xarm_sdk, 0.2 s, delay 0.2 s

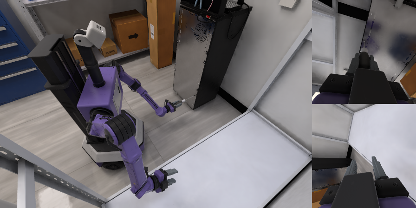R 440 -445 444, 81 31 -50, -21 -64 -74, 47. L 600 243 242, 89 45 0, -45 89 -6, 29. Base. Camera 354 -671 1312, 2 65 -76, 100 -6 -3
right.set_servo_cartesian([440.4, -444.6, 444.0, -124.4, -26.8, -51.7])
right.set_gripper_position(425)
left.set_servo_cartesian([599.6, 243.3, 242.1, -91.1, 86.3, -64.1])
left.set_gripper_position(265)
base.move(0.0, 0.0, 0.0)

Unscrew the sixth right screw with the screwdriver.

right.set_servo_cartesian([440.4, -444.6, 444.2, -124.4, -26.8, -51.7])
left.set_servo_cartesian([602.1, 244.7, 243.2, -90.3, 26.7, -63.2])
left.set_gripper_position(178)
